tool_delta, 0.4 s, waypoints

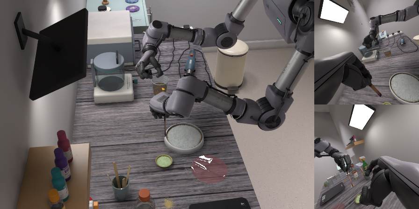R -14 893 1228, 44 51 -74, -76 -22 -61, 15, tips 16 25 108, 23 67 110, 5 43 74, -11 40 66, -27 38 59. L 28 894 1018, 3 96 28, 56 22 -80, 0, tips 13 -39 124, 20 -48 125, 5 -52 125, -11 -47 122, -28 -49 109. Base. Camera 1154, 0 64 77, 100 1 0

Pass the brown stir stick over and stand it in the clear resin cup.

R508474489500501499501t500500500i500500500m500500500r500500500l500500500 L505514499492507498500t502495499i500503499m500502499r500499500l500500500
